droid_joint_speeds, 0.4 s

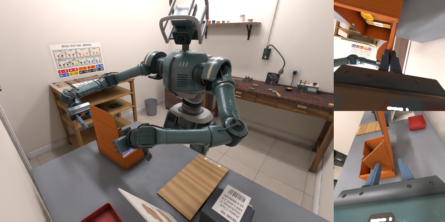R joints 65 42 -64 67 -51 78 -82, 543 -154 147, -9 86 -50, 99 10 0, 45. L joints 58 38 -60 84 -66 59 -60, 528 54 144, 5 -86 -50, 100 6 0, 5. Torso joints 426. Base. Camera 788 576 551, -65 -62 -44, -69 73 0

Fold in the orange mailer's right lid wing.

[0.01, -0.14, -0.04, 0.08, -0.07, -0.16, 0.15, 0.81, 0.00, 0.00, 0.00, 0.00, 0.00, 0.00, 0.00, 1.00, 0.000, 0.000, 0.000, 0.000]
